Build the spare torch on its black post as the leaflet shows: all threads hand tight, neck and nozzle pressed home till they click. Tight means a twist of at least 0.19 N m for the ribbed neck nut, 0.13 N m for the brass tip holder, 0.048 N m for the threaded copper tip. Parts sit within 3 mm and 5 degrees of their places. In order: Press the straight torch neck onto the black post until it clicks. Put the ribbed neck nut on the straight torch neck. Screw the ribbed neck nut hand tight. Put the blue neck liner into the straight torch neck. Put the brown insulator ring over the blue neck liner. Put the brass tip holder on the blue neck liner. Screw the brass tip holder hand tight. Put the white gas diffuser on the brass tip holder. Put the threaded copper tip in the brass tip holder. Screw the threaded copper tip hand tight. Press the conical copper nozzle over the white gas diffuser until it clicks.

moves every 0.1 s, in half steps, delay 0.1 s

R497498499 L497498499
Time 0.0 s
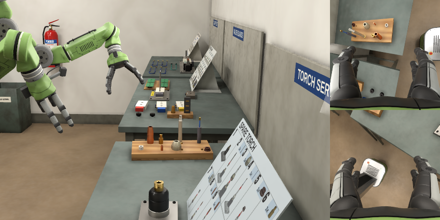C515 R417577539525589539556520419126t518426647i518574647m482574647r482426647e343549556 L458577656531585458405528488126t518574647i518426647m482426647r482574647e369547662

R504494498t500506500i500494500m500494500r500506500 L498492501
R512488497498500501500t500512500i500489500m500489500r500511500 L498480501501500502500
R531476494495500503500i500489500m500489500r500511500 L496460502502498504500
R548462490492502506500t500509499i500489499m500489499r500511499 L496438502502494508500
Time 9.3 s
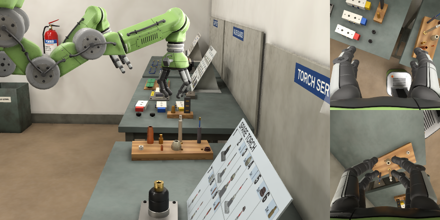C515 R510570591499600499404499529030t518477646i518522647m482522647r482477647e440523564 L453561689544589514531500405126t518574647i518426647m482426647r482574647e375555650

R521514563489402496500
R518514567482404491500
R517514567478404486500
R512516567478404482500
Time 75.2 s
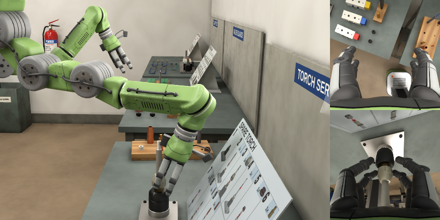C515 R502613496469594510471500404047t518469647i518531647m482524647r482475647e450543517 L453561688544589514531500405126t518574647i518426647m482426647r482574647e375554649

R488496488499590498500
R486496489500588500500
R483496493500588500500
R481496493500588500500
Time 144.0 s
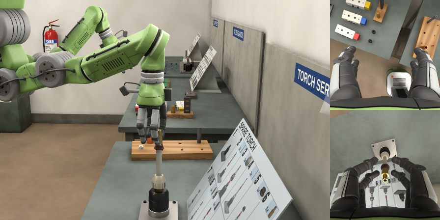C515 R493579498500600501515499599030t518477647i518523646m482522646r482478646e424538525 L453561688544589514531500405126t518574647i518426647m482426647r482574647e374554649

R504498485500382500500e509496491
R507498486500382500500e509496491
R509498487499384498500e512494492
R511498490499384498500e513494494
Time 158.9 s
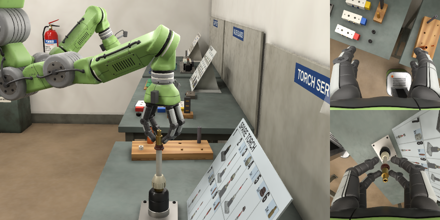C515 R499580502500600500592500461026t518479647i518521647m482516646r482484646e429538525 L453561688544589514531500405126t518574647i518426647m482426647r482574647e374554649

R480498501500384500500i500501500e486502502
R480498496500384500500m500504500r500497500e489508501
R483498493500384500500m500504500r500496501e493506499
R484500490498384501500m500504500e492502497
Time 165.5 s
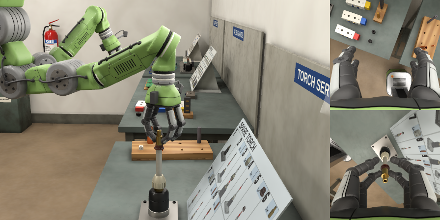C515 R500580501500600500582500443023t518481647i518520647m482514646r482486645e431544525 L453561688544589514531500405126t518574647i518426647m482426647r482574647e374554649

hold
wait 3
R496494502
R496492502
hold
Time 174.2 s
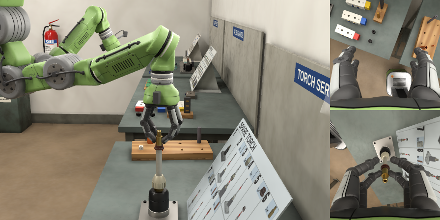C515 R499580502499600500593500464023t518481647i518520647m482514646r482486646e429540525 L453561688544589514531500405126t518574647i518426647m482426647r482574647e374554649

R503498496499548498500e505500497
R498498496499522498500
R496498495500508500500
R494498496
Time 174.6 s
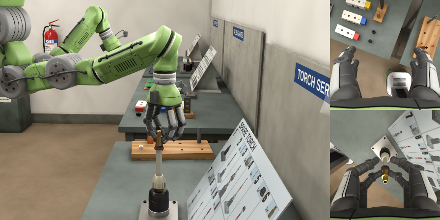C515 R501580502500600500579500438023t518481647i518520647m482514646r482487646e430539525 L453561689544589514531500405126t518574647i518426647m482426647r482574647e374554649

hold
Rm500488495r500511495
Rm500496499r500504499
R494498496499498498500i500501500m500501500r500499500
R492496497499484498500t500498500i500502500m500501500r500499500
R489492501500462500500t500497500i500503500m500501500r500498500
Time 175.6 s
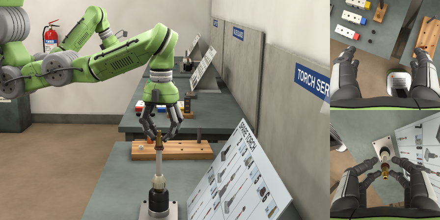C515 R499578501501600500597499476030t518477647i518523647m482518646r482483646e428537526 L453561688544589514531500405126t518574647i518426647m482426647r482574647e374554649

R487488502498432501500m500504501r500495501e500498500
R493490499498456501500m500504501e500498500
R496496500500480500500
R496498500
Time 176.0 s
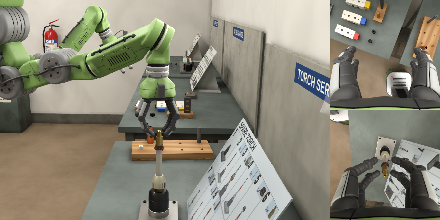C515 R497576502500600499597500526031t518477647i518523647m482521646r482479646e426536526 L453561688544589514531500405126t518574647i518426647m482426647r482574647e374554649

hold
R496498502500500500500
R498498501t500503500i500497500m500497500r500502500
Rt500506500i500495500m500495500r500504500
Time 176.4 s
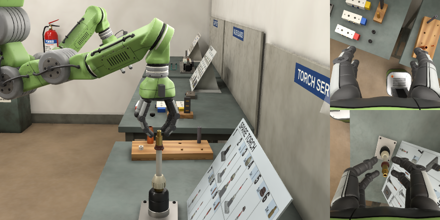C515 R496576502501600500596500529031t518477647i518523647m482522647r482478646e426536526 L453561688544589514531500405126t518574647i518426647m482426647r482574647e374554649

R498498501500502500500i500495500
R498498501500504500500t500505500i500495500m500495500r500504500
R498498501500504500500t500505500i500495500m500495500r500504500
R498498501500504500500t500505500i500495500m500495500r500504500
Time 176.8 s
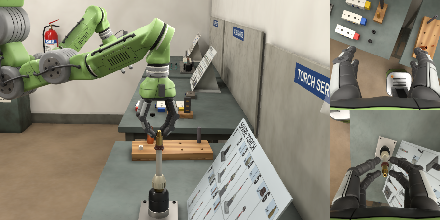C515 R497576502500600500596500527019t518483647i518518647m482517647r482482646e426536526 L453561688544589514531500405126t518574647i518426647m482426647r482574647e374554649

R498498501500504500500t500505500i500495500m500495500r500504500
R498498501500504500500t500505500i500495500m500495500r500504500
Rt500505500i500495500m500495500r500504500
R498498501500504500500t500505500i500495500m500500499r500505500
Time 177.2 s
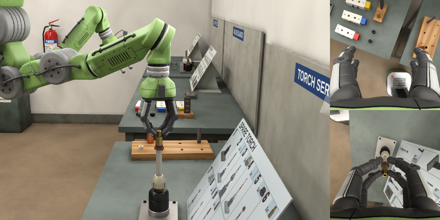C515 R497576502500600500597500525007t518489647i518512647m482512647r482486647e427536526 L453561688544589514531500405126t518574647i518426647m482426647r482574647e374554649

Rt500505500i500495500m500500499r500499500
R498498501500504500500t500504500i500495500r500499500
Rt500503498i500495498m500494498r500506498
R498498501500504500500t500511494i500483491m500481492r500519492
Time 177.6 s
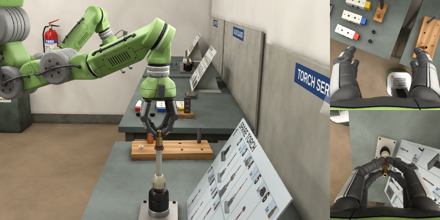C515 R497576502500600500598500522000t518494647i518508647m482513646r482486647e427536526 L453561688544589514531500405126t518574647i518426647m482426647r482574647e374554649

Rt500520487i500471481m500469483r500532482
R497498499499504498500t500526482i500464473m500462474r500540473
R497500499499506498500t500525483r500539474
R500502500500514500500
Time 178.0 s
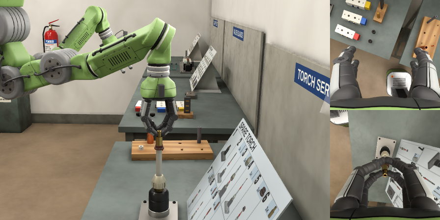C515 R497576502500600500598500520000t518496645i518506645m482510646r482489646e427536526 L453561688544589514531500405126t518574647i518426647m482426647r482574647e374554649

R502506499500524500500t500524484
R503512501500530500500
R503518501500532500500e506514499
R503520501503534501500e504508498
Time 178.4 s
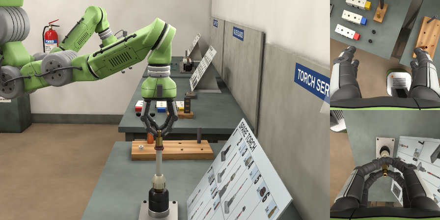C515 R498576502501600499600499503000t518496645i518506645m482511646r482489646e428538526 L453561689544589514531500405126t518574647i518426647m482426647r482574647e374554649

R503524501503538501500m500462475r500538475e504508498
R504524500503540501500e504508498
R504524500503540501500e504510498
R504524500505540502500e505512496
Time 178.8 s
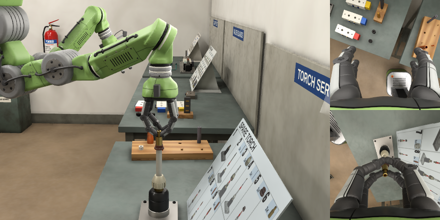C515 R499576502501600498597499478000t518496645i518506645m482510645r482489645e429537526 L453561689544589514531500405126t518574647i518426647m482426647r482574647e374554649

R504524498505540502500e503512496
R504524498504540500500e503510496
R504524498504538500500
R502524499504536500500
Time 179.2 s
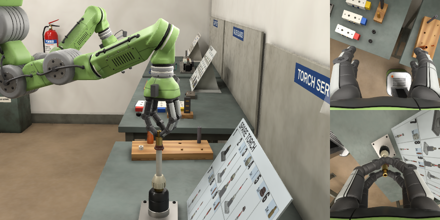C515 R500576501501600498588498453000t518496645i518506645m482510646r482489645e430537525 L453561689544589514531500405126t518574647i518426647m482426647r482574647e375554649

R502524499505530502500
R500524500505520502500
hold
R498524501503504501500
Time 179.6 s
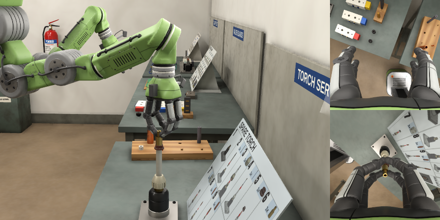C515 R500576501500600498579499439000t518496645i518506645m482511646r482489645e431537525 L453561689544589514531500405126t518574647i518426647m482426647r482574647e374554649

hold
Rt500523485i500466475r500537476
R498516501t500514490i500476484m500472484r500527484
R498506501t500496498i500498496m500494496r500506496
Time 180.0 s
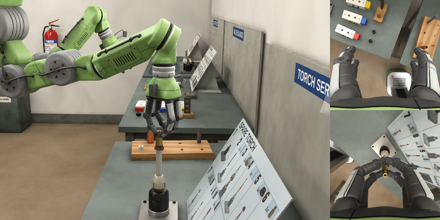C515 R500576501500600498579499439000t518496645i518506645m482511646r482489645e431537525 L453561689544589514531500405126t518574647i518426647m482426647r482574647e375554649

R498500501t500483502i500515501m500510501r500490501
R496494502t500483502i500518502m500513501r500487501
R496490502m500515502r500486502
Rm500508501r500492501
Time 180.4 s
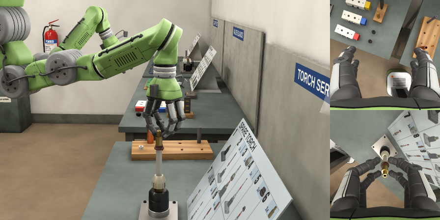C515 R501576501499600499579500438021t518481646i518517646m482519646r482481646e431536525 L454561688544589514531500405126t518574647i518426647m482426647r482574647e374554649

Rm500502500r500498500
Rm500499500r500501500
R498498501500498500500i500500501m500498500r500502500
R499494503500488500500t500503499i500496499m500496499r500504499
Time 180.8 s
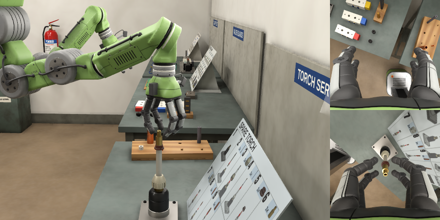C515 R500575501500600500578500438029t518477646i518523646m482523646r482476646e431536525 L453561688544589514531500405126t518574647i518426647m482426647r482574647e374554649

R498488505500474500500t500501500i500499500m500499500r500501500
R495484518500446500500t500503500i500495499m500495499r500504499
R491486533500422500500t500499501i500501501m500501501r500500501
R486490549500406500500e484496523
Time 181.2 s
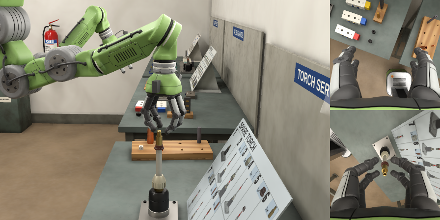C515 R500573503500600500592500461024t518480646i518520646m482520646r482479646e430534525 L453561688544589514531500405126t518574647i518426647m482426647r482574647e374554649

R483494557500404500500e482506526
R481498562500402500500m500501500r500499500e480512527
R481502562501402502500i500501500e482514526
R479508563501402502500e483516526 Le496494497
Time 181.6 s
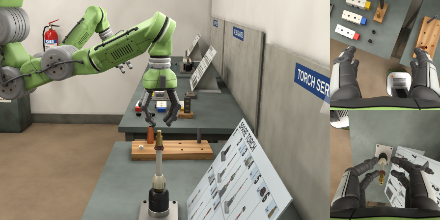C515 R497572515501600499596500528027t518478647i518521647m482522647r482478647e426534531 L453561689544589514531500405126t518574647i518426647m482426647r482574647e374554649

R479508563501402502500e480514527
R477510564501402502500
R478512566501400502500
R483512566501402502500
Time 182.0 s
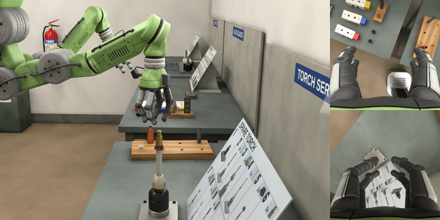C515 R493574528500600499556500583028t518478647i518522647m482522647r482478647e422538536 L453561688544589514531500405126t518574647i518426647m482426647r482574647e374553649

R484516565501402502500
R486518564501402502500
R486518564500400500500
R489520565500402500500
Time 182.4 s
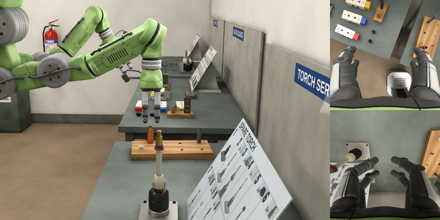C515 R491578541500600499489501599028t518478647i518522647m482522647r482478647e419542541 L453561689544589514531500405126t518574647i518426647m482426647r482574647e374553649

R490522567501402502500
R493522570501402502500
R494524571502402499500
R497526572502404499500
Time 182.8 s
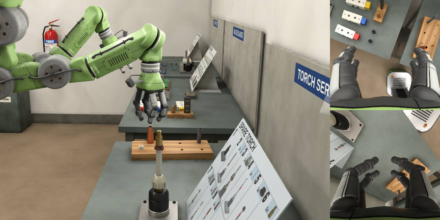C515 R489582555500600499427500569028t518478647i518522647m482522647r482478647e417543545 L453561689544589514531500405126t518574647i518426647m482426647r482574647e374553649

R497528572502404499500
R498528574500402500500
R496530575498402501500
R496530580490404498500
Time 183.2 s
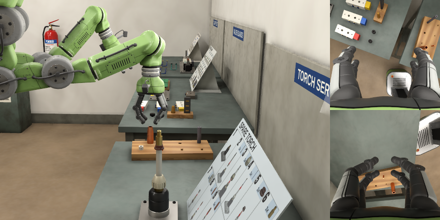C515 R489589571499600499400500506028t518478647i518522647m482522647r482478647e417544550 L453561689544589514531500405126t518574647i518426647m482426647r482574647e374553649

R494530580481406493500
R492530581476408487500
R489532579474408483500
R486536578478408477500
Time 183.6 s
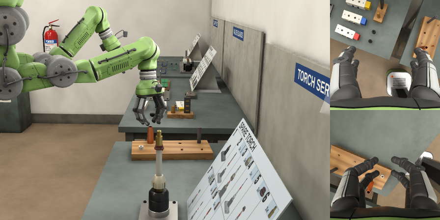C515 R488595587509599487418500443028t518478647i518522647m482522647r482478647e416545558 L453561689544589514531500405126t518574647i518426647m482426647r482574647e374553649

R484538574482408476500
R480546569486408471500
R477550564490408469500
R476556556496408469500
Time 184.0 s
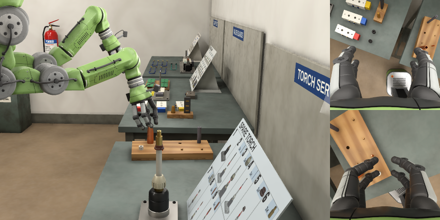C515 R486604602535593488470499405028t518478647i518522647m482522647r482478647e407552561 L453561689544589514531500405126t518574647i518426647m482426647r482574647e374553649

R474560548502408468500
R475564532506418471500
R477558517508432476500
R485544505508452485500
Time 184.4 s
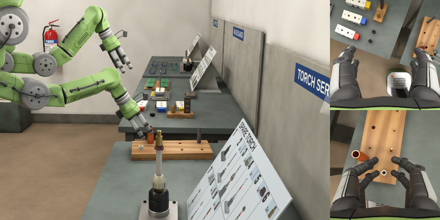C515 R482616612552584515530499405028t518478647i518522647m482522647r482478647e393563552 L453561689544589514531500405126t518574647i518426647m482426647r482574647e374553649

R490530498506472490500
R496514497505488496500
R498504496504496498500
hold
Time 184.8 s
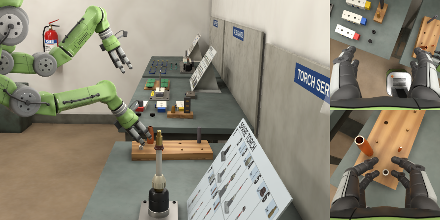C515 R480621613553580528547500412028t518478647i518522647m482522647r482478647e388566547 L453561689544589514531500405126t518574647i518426647m482426647r482574647e374553649

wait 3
R499500498
R501500497
hold
R499498498
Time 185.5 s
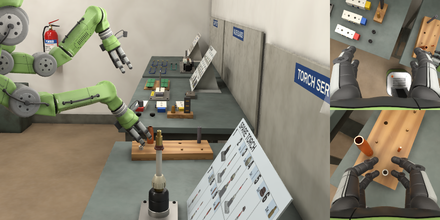C515 R480621613553580528547500412028t518478647i518522647m482522647r482478647e387567546 L453561689544589514531500405126t518574647i518426647m482426647r482574647e374553649

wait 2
R497504499
R497510499
R500518500
R500520500
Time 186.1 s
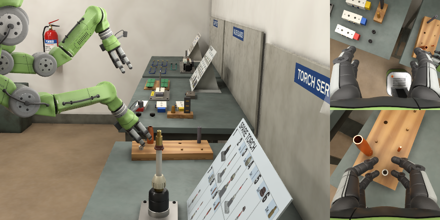C515 R480622613553580528547500412028t518478647i518522647m482522647r482478647e387567546 L453561689544589514531500405126t518574647i518426647m482426647r482574647e374553649

R499518498
R497510499
hold
hold
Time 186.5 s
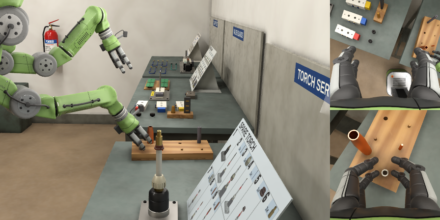C515 R480626613553580528547500412028t518478647i518522647m482522647r482478647e388568546 L453561689544589514531500405126t518574647i518426647m482426647r482574647e374553649

R499500498
hold
Rm500491500r500509500
Rm500488499r500511499
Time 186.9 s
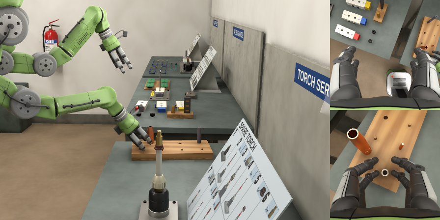C515 R480626613553580528547500412028t518478647i518522647m482522647r482478647e388568546 L453561689544589514531500405126t518574647i518426647m482426647r482574647e374553649

Rm500488499r500512499
Rm500487498r500512498
Rm500486496r500513497
Rr500513496
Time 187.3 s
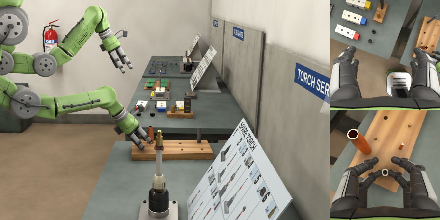C515 R480626613553580528547500412028t518478647i518522647m482514648r482485647e388568546 L453561689544589514531500405126t518574647i518426647m482426647r482574647e374553649

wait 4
R497488499
R499472498499502498500
R501444493499508498500
R501422484500516500500
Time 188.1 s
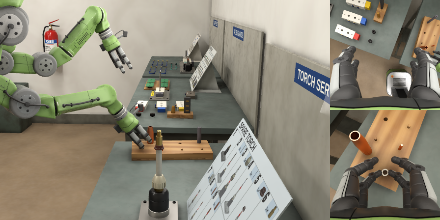C515 R480624613553580528546500411028t518478647i518522647m482514648r482485648e387567546 L453561689544589514531500405126t518574647i518426647m482426647r482574647e374553649

R506404466500526500500e497484499
R508396447500536500500
R512398428500540500500
R513406416500542500500
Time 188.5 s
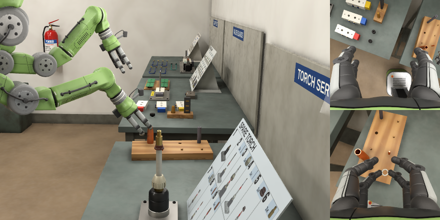C515 R481606606557580519531500405028t518478647i518522647m482514648r482485648e386564545 L453561689544589514531500405126t518574647i518426647m482426647r482574647e374553649

R515416406498544501500
R516422399498544501500
R518430394498542501500
R517436392498542501500
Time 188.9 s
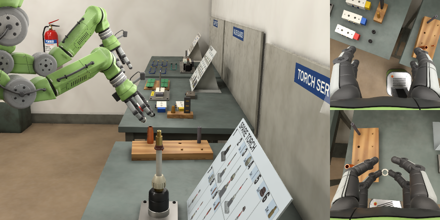C515 R485588588560580502503500400028t518478647i518522647m482514648r482485648e386559544 L453561689544589514531500405126t518574647i518426647m482426647r482574647e374553649

R518440389498540501500
R518444385497538499500
R517450383497534499500
R518454380498532501500
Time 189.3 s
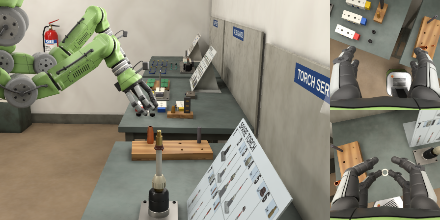C515 R489577565558580486476500403028t518478647i518522647m482514648r482485648e388558544 L453561689544589514531500405126t518574647i518426647m482426647r482574647e374553649

R519456382500528500500
R518460380500522500500
R518466380497514499500
R519470378
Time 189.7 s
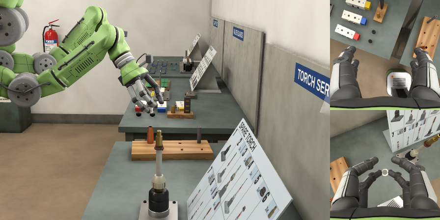C515 R493568542555580476459501409028t518478647i518522647m482514648r482485648e393557544 L453561689544589514531500405126t518574647i518426647m482426647r482574647e374553649

R519474378
R517478379
R516486384
R515494393
